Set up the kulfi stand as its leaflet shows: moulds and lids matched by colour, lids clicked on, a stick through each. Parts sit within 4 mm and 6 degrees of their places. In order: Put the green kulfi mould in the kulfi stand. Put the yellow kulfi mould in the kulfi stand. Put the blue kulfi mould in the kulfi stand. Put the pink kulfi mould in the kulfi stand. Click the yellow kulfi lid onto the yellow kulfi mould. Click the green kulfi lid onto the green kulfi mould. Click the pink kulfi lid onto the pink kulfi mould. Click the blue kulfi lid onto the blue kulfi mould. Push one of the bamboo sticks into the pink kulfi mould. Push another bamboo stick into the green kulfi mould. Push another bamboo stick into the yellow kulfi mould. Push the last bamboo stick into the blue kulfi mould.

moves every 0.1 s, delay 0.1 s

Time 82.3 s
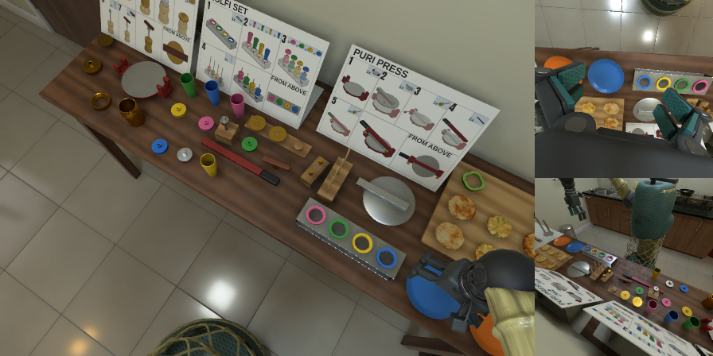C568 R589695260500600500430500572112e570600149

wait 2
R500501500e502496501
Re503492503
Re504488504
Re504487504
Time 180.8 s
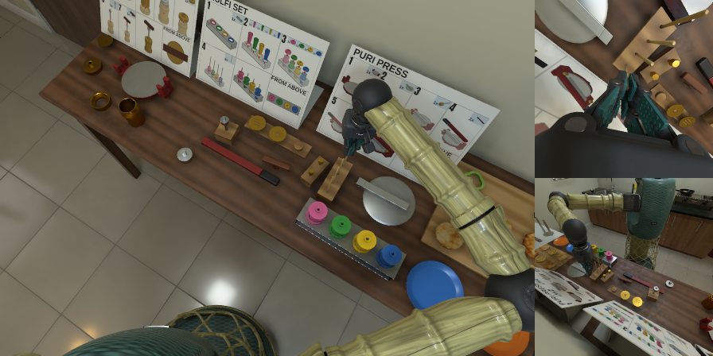C568 R557725362500600500401500511003e614672256

R499458500e497490505
R498447500500500500500e496485505
R498441499e495483506
R493440497e494482508
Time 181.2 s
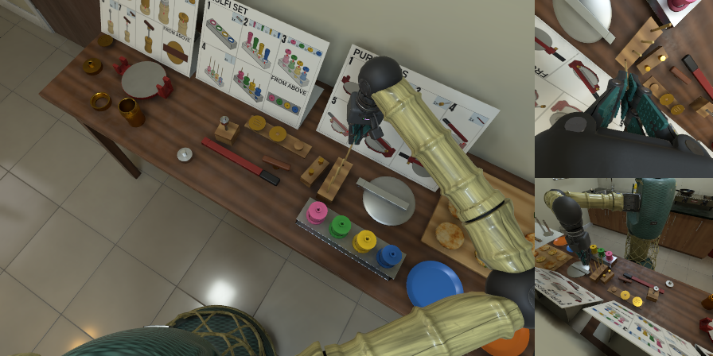C568 R557704362500600500401500511003e613669258

R484447495e493482510
R468470486e494486508
R456494474e498495502
R462509460e504504491
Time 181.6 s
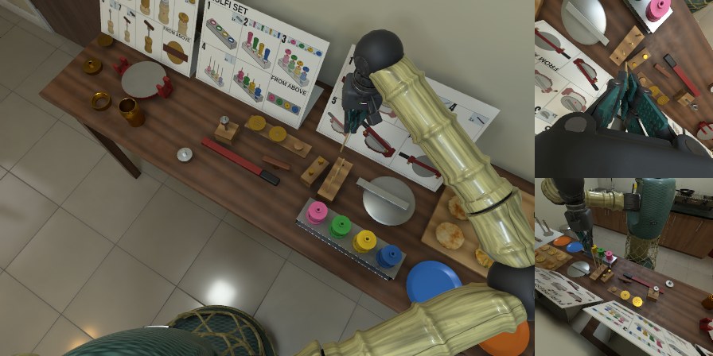C568 R548687357500600500401500511004e611662261

R473514450e510510479
R483515446e513513471
R488513448e512514471
R491511456
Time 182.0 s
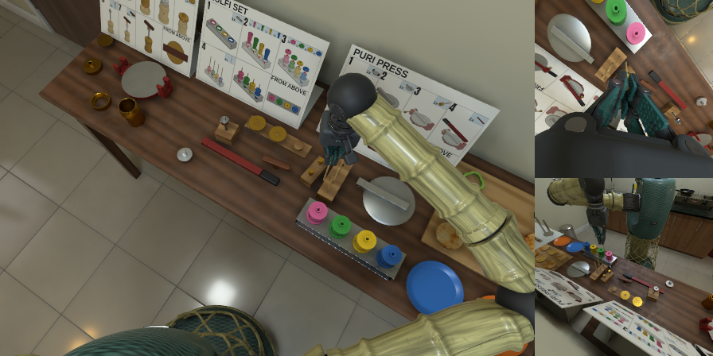C568 R537692337501600501401501511004e614665253

R493509466
R495507477
R497504486
R498502493499500500500
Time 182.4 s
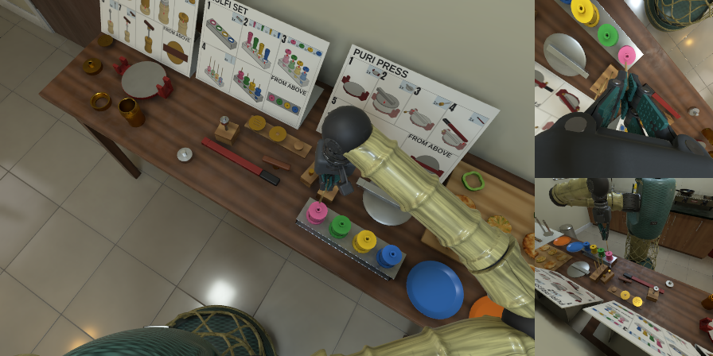C568 R534695324500600501401500511004e618669244

hold
hold
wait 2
R499503498
R499506496
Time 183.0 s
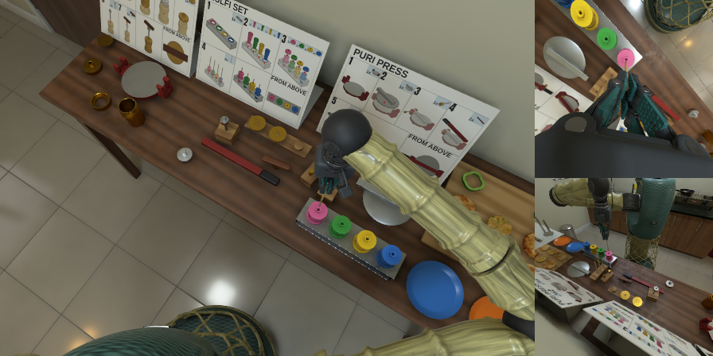C568 R534696323500600500401500511004e618669243

R500507496
R500508498
R499509499
R499510500
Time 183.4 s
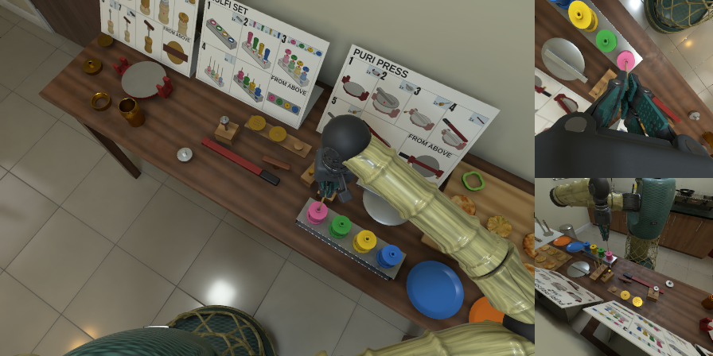C568 R534699322500600500401500511004e618671242

R499516500
R499525500
R500534500
R500539500
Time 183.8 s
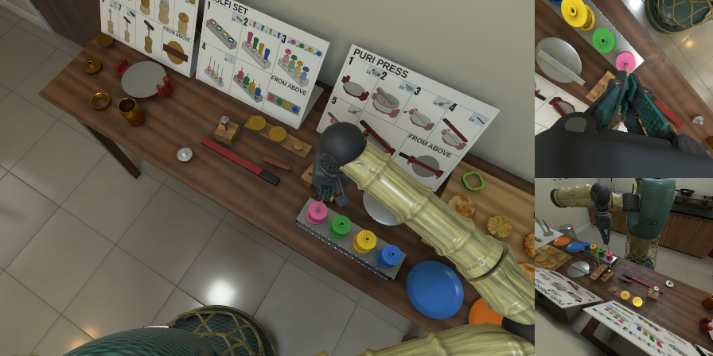C568 R534707322500600500401500511004e619672241

R499538499
R499532499
R499522499
R499513499
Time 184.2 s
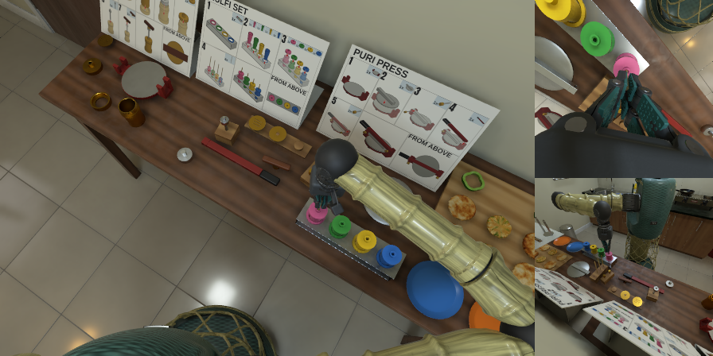C568 R534722322500600500401500511004e620676239

R499505500
hold
hold
R500500500
hold
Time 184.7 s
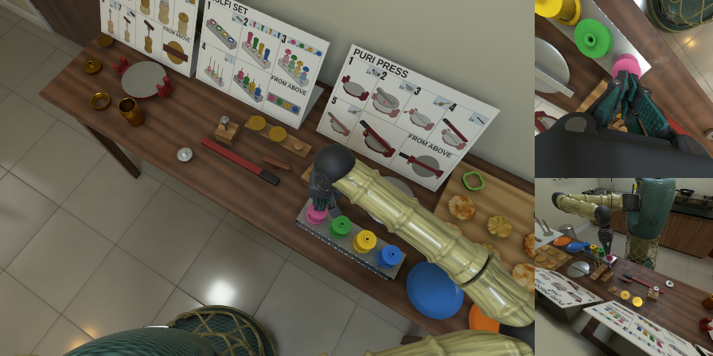C568 R534726321500600500401500511004e620677239

hold
R499500500
R499500500500500500512
hold
hold
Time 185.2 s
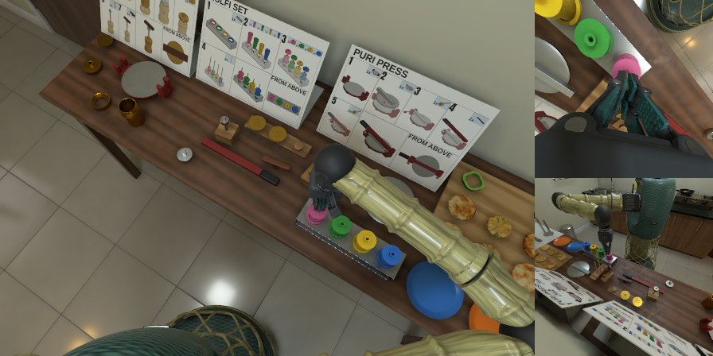C568 R534726322500600500401500511006e620677239

hold
R499496500500500500506
R500487500
R501476502
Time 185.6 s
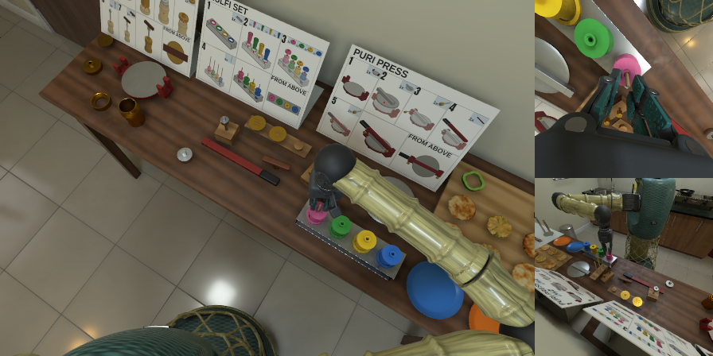C568 R534725322500600500401500511024e620677239

R502462506
R508460516
R518474534
R526492548
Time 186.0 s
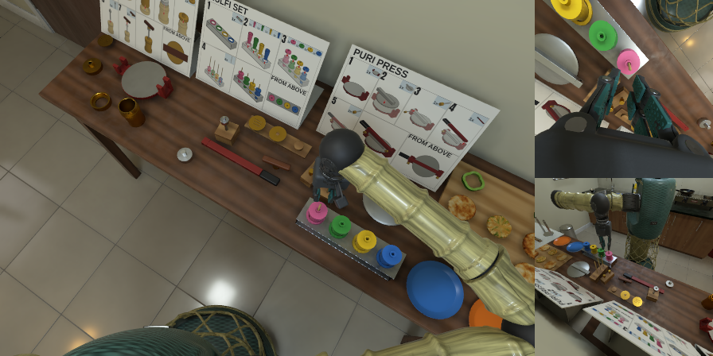C568 R536711325500600500401500511024e619673240

R528504552
R526509547e494498520
R521508538
R516507529
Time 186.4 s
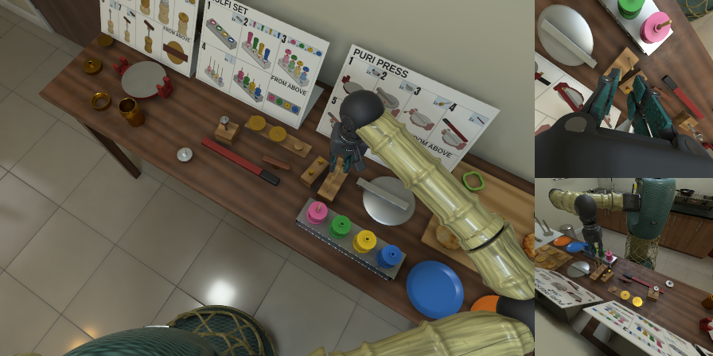C568 R547711345499600499401499511024e616670249

R510504519
R505503510
R502501504
hold
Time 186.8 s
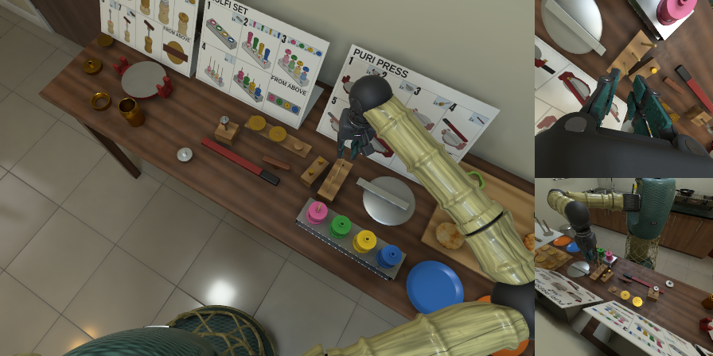C568 R553713354500600499401500511024e615669253

hold
hold
hold
R499508500
R499517500
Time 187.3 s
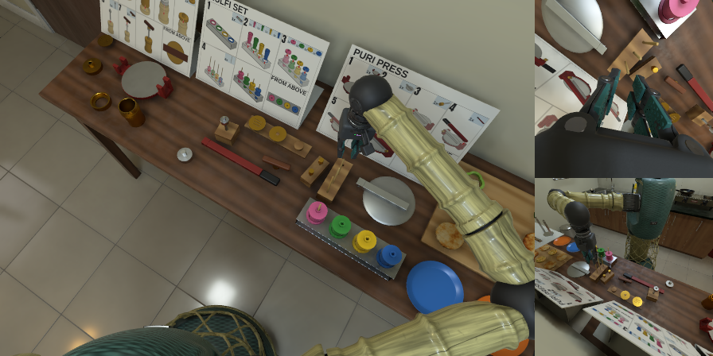C568 R553713354500600500401500511024e615669253

R499524500
R499526500
R499521500
R500513500
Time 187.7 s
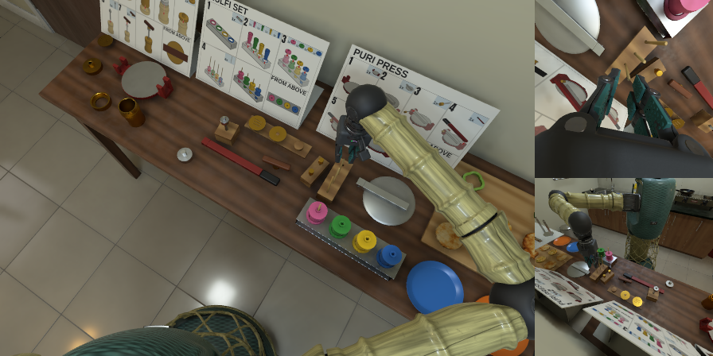C568 R553722355500600499401500511024e615671253

R500505500
R499501499
hold
R499499500500500500476
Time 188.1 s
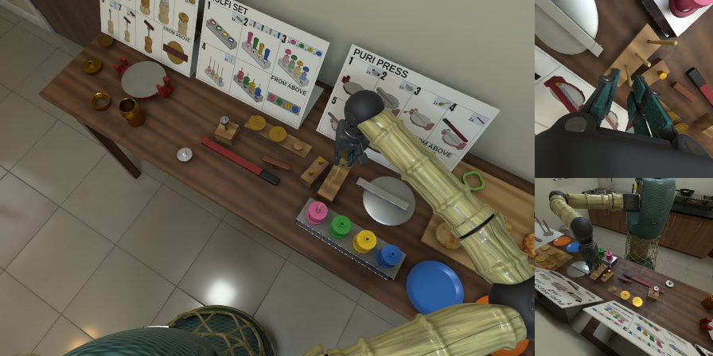C568 R553726355500600500401500511024e615672253

hold
hold
hold
hold
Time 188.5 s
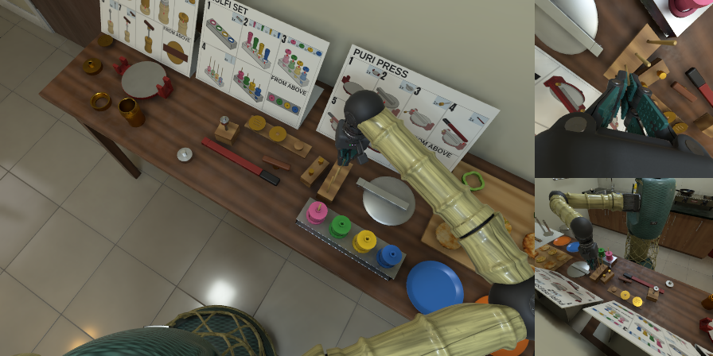C568 R553726355500600500401500511004e615672253

hold
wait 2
R500492500
R500483500
R499471500e499497502
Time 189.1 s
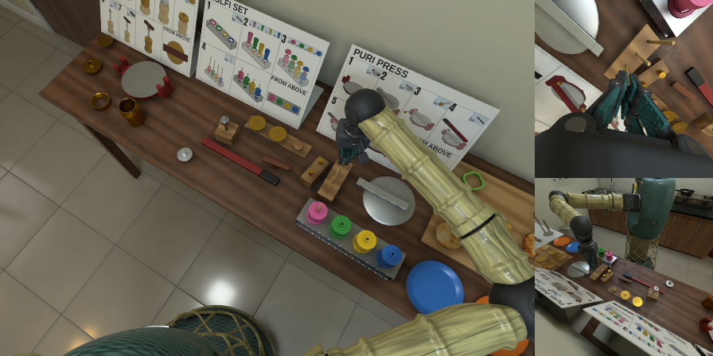C568 R553724355500600500401500511003e615671253

R499460499
R501451496500500499500
R504447489
R510458474
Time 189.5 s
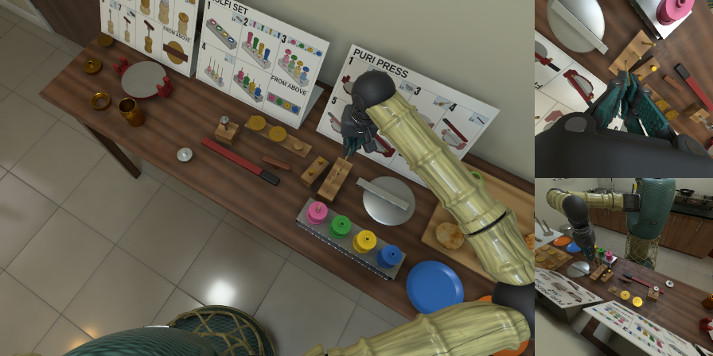C568 R553709354500600500401500511004e615668253

R516474459
R515489448
R507496444
R492499447
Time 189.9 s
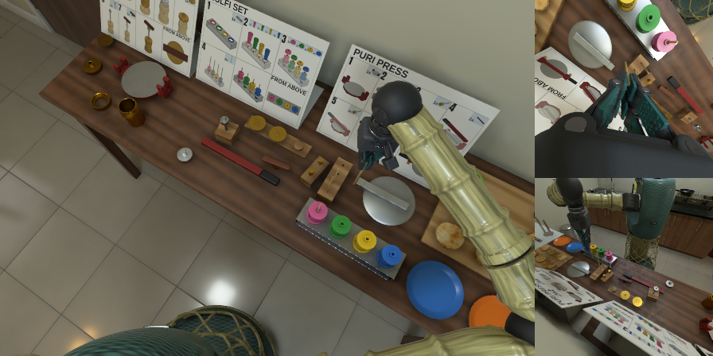C568 R559696335500600501401500511004e619671240

R481500453
R478500463
R481500471
R487501481
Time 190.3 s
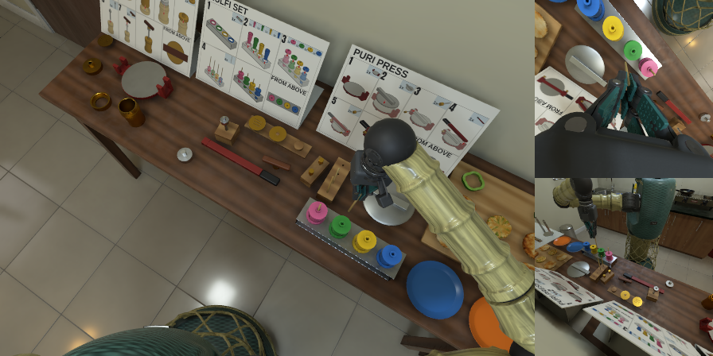C568 R552696317501600501401501511004e621677228

R492501488
hold
hold
hold
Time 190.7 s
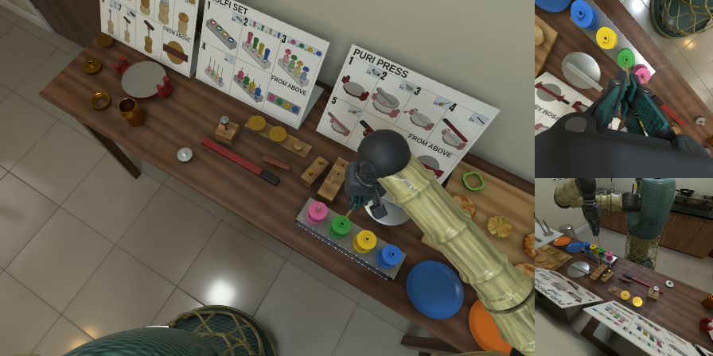C568 R549696313500600500401500511004e622678226

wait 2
R498502498
R497505496
R498508496
R499509498
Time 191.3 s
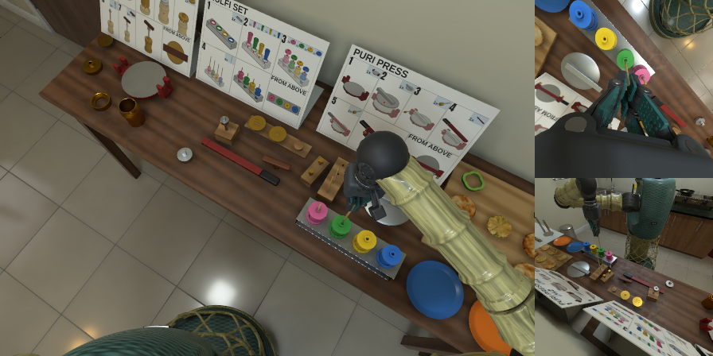C568 R549697312501600500401501511004e622678226

R499509499
R499510500
R499517500
R499526500
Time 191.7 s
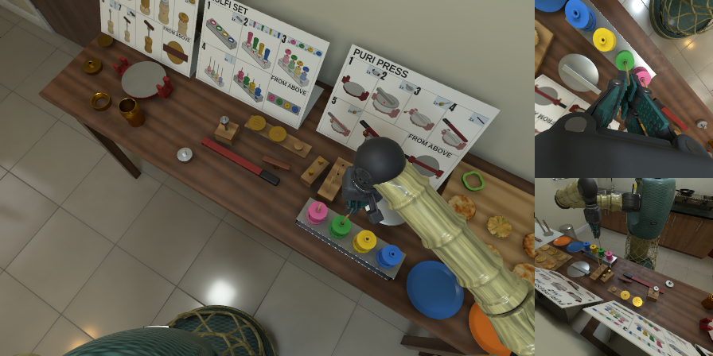C568 R549701311500600500401501511004e622680224

R500534499
R500538499
R500537499
R500531500
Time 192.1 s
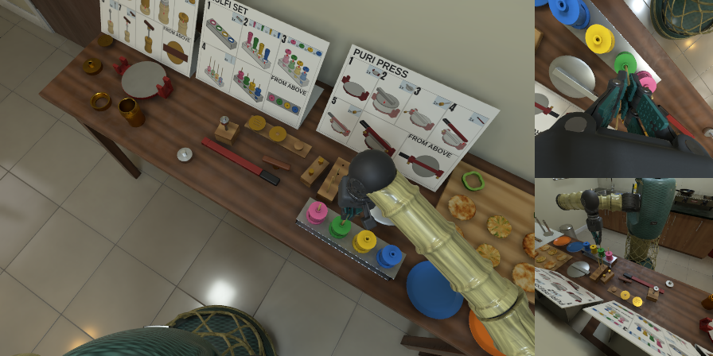C568 R549715311500600499401501511004e622683221

R500522500
R499512500
R499505499
hold
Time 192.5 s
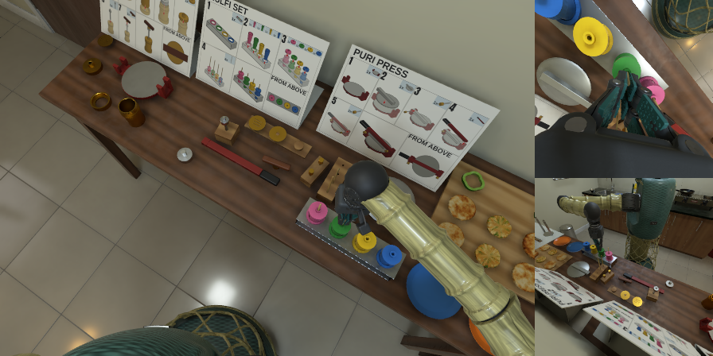C568 R549726311500600500401500511004e623686219

hold
hold
R500500500
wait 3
R499500500500500500512
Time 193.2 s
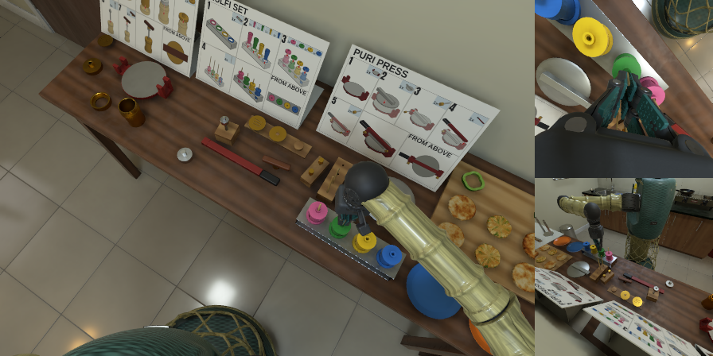C568 R549726311500600500401500511004e623686219

hold
hold
hold
R499496500500500500506
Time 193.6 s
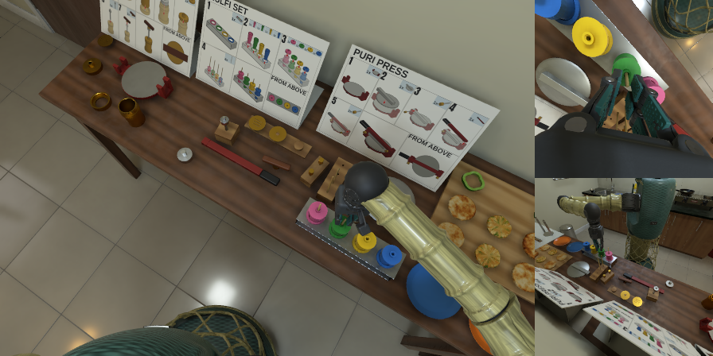C568 R549726311500600500401500511018e623686219

R499488500
R499478502
R499468507
R499466520
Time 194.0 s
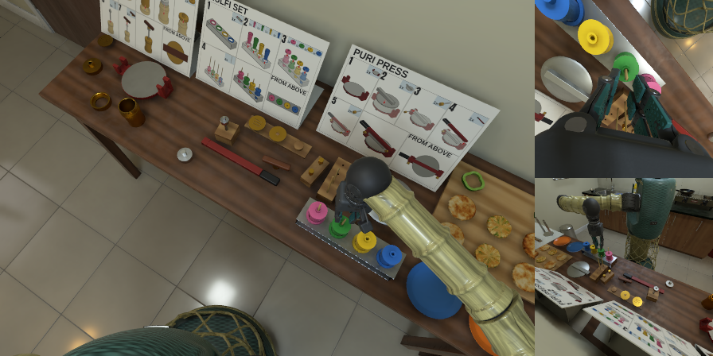C568 R549719312500600500401500511024e623685220

R498478539
R497493553
R497502555
R498503549
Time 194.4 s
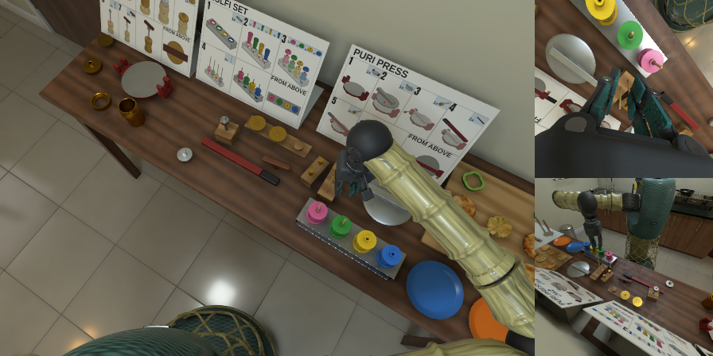C568 R548712330500600499401500511024e620675234

R499503540
R499503531
R499502520
R499501511e498502508
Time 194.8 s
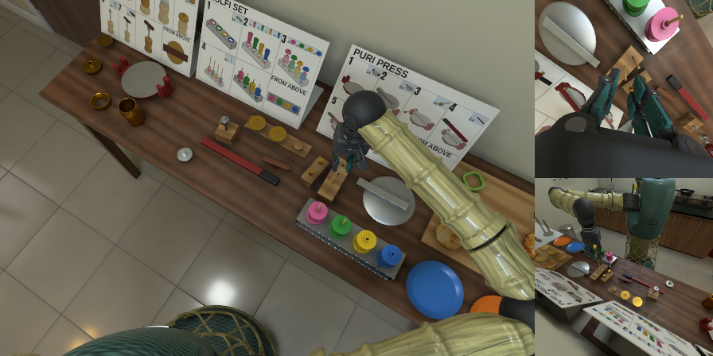C568 R548713345500600499401500511024e617668247

Re500503502
hold
hold
hold
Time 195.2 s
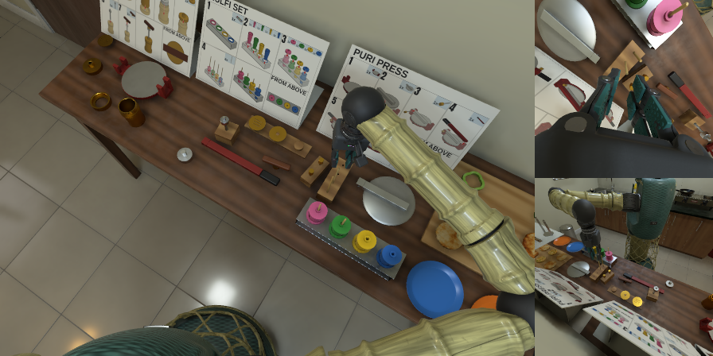C568 R548713347500600500401500511024e616668249

hold
R499508500
R499517500
R499524500
R499526500501500500500
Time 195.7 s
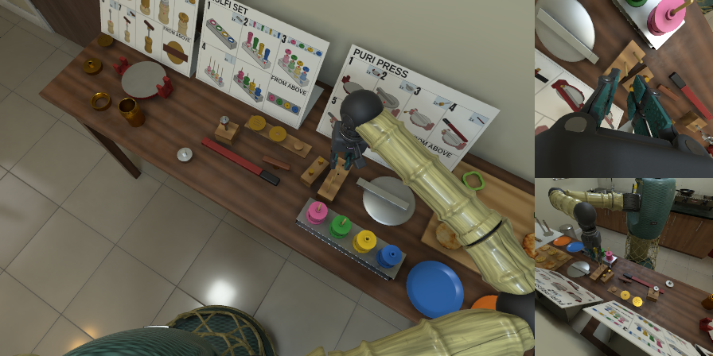C568 R548717347500600500401500511024e616669249

R499521500
R500513500
R500505500
hold
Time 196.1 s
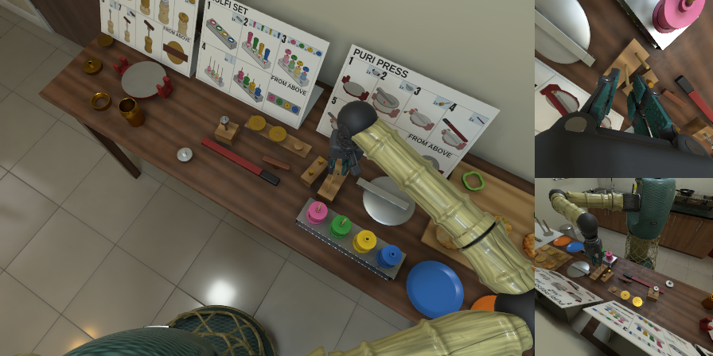C568 R548726347500600500401500511024e616670249

hold
R499500499500500500476
hold
R499499500
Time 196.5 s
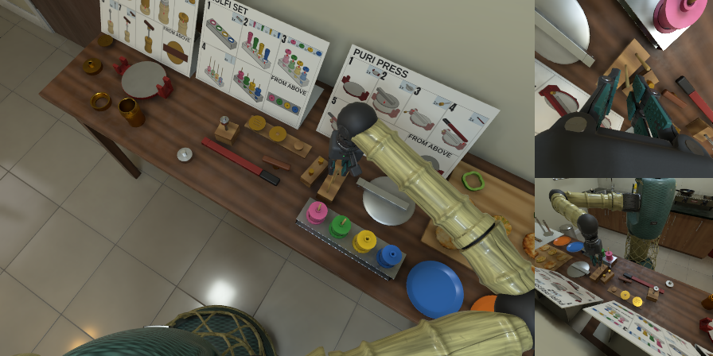C568 R548726347500600500401500511018e616671249

hold
hold
hold
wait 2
R500492500
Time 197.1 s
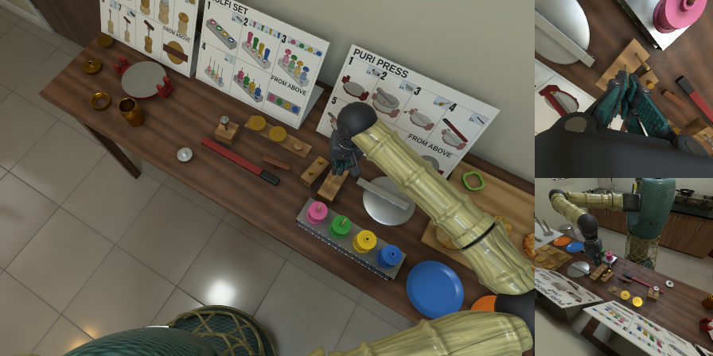C568 R548726347500600500401500511003e616671249

R500481500
R499466499
R500454499e498491502
R504446497e498490501
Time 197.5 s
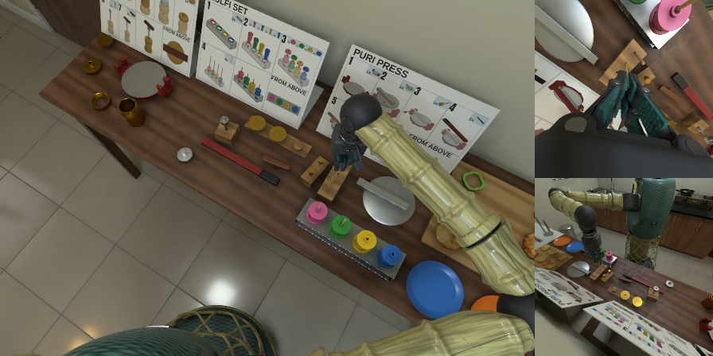C568 R548718347500600501401500511004e616669249

R511446492e500491495
R526461480e506502479
R538481467e512519463
R535495453
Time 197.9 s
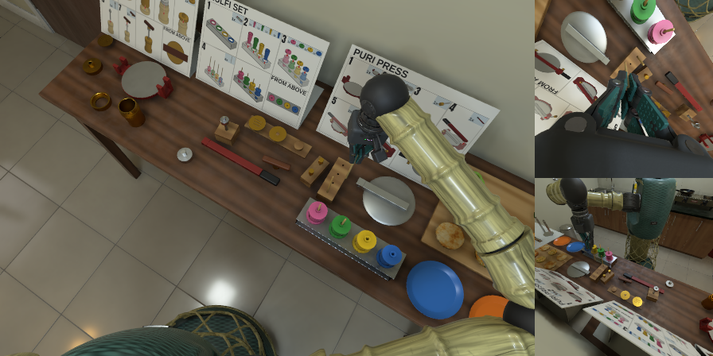C568 R554697343500600501401500511004e617667244

R523499444
R510499440
R502499442
R499499452
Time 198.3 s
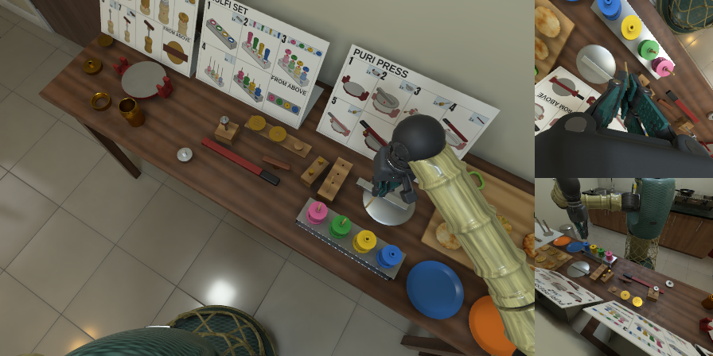C568 R565696318500600502401500511004e622680224

R499500462
R500500475
R500500484
R501501493
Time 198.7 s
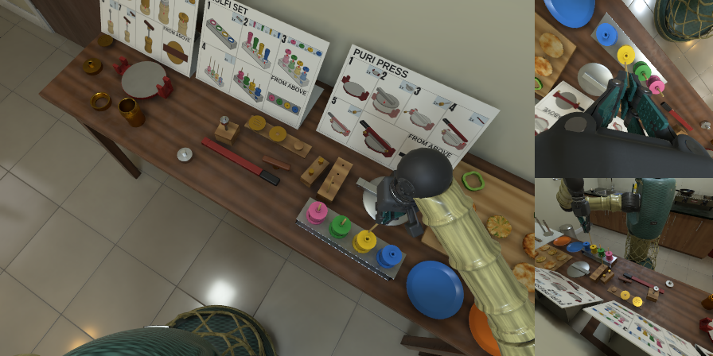C568 R565695303500600501401500511004e623689212

R501502498
hold
hold
hold
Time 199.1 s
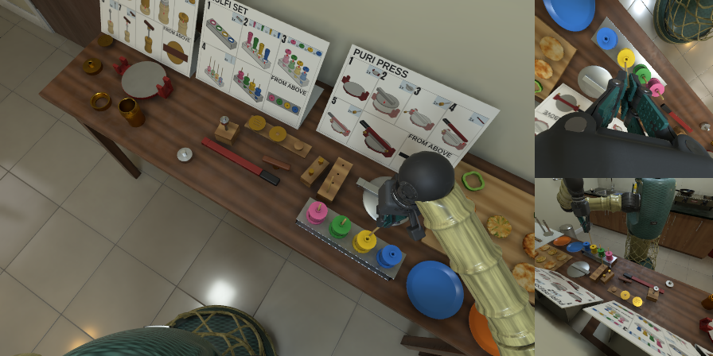C568 R565696302500600500401500511004e623690211

hold
R499502498
R499505496
R498507496
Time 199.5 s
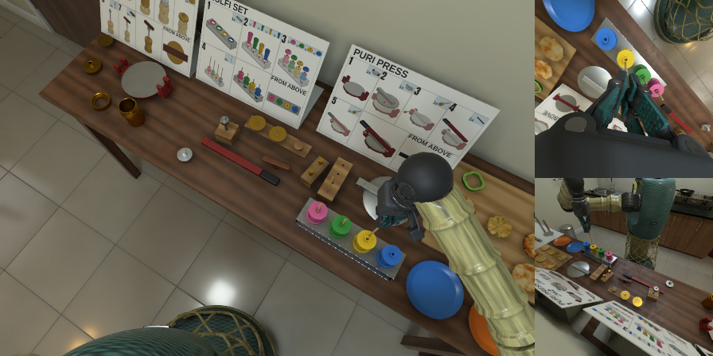C568 R565697302500600500401500511004e623690210

R498508497
R499509499
R499510500
R499517500
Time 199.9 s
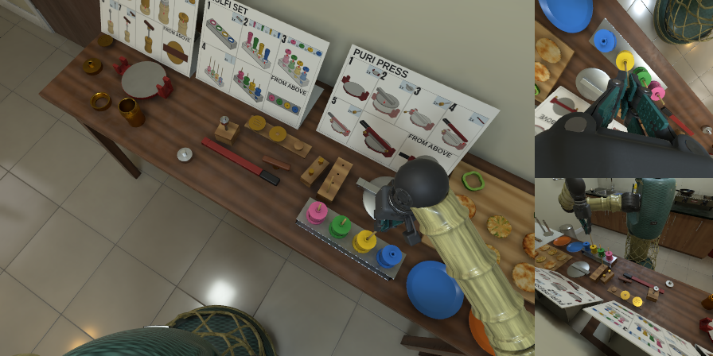C568 R565701301500600500401500511004e623692208

R500526500
R500534500
R500538500
R499536499
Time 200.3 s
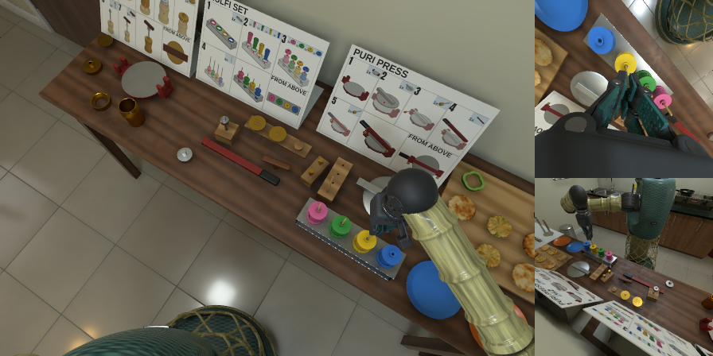C568 R565713301500600500401500511004e622695205

R499531499
R499521500
R499512500
R499505500
